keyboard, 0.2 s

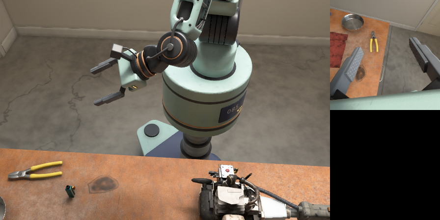R -174 547 553, -87 49 0, -18 -32 93, 80. Camera 911, 0 76 65, 100 0 0

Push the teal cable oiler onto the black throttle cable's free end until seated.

> a16 f28 s8 q7 l3
